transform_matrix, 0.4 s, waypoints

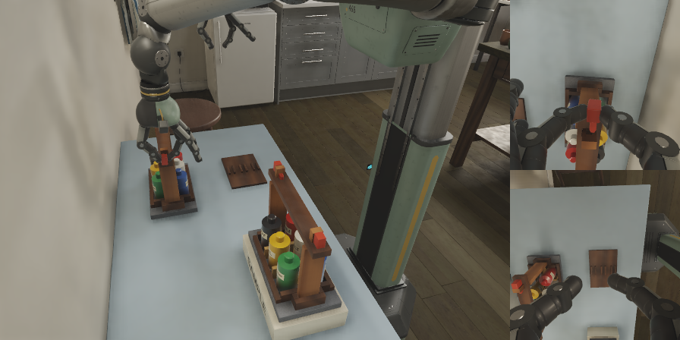R 455 -261 365, 0 -1 -100, -100 -4 0, 25, tips 0 -22 145, 23 103 129, 0 20 146, -23 102 129. L 661 91 214, 4 0 -100, 100 0 4, 7, tips 0 12 144, 23 -78 145, 0 -13 146, -23 -78 145. Base. Camera 646 821 657, -23 -79 -57, -96 27 0
right matrix: 0.041 -0.999 -0.005 0.455 -0.999 -0.041 -0.008 -0.261 0.007 0.005 -1.000 0.365; gripper: 0.025; thumb: 0.000 -0.022 0.145; index: 0.023 0.103 0.129; middle: 0.000 0.020 0.146; ring: -0.023 0.102 0.129
left matrix: -0.005 0.999 0.037 0.661 1.000 0.005 0.000 0.091 0.000 0.037 -0.999 0.214; gripper: 0.007; thumb: 0.000 0.012 0.144; index: 0.023 -0.078 0.145; middle: 0.000 -0.013 0.146; ring: -0.023 -0.078 0.145
base: 0.000 0.000 0.000

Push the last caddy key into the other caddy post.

right matrix: 0.042 -0.999 -0.004 0.455 -0.999 -0.042 -0.009 -0.260 0.009 0.005 -1.000 0.365; thumb: 0.000 -0.022 0.144; index: 0.023 0.102 0.130; middle: 0.000 0.021 0.146
left matrix: 0.001 0.999 -0.044 0.661 1.000 0.000 0.023 0.085 0.023 -0.044 -0.999 0.206; gripper: 0.000; thumb: 0.000 -0.008 0.133; middle: 0.000 0.021 0.125
base: -0.001 0.000 0.000
